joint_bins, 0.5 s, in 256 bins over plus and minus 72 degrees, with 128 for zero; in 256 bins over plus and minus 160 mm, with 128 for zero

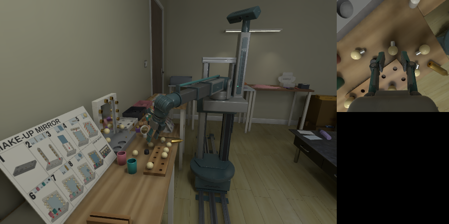R joints 25 89 168 178 -23 -93 99, 729 -418 64, -22 -32 -92, -83 56 0, 40. Torso joints 573. Base. Camera 1605 -189 492, -94 -15 -29, -16 99 1

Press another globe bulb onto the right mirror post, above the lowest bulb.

129 123 128 128 129 133 128 106 128 128 128 128
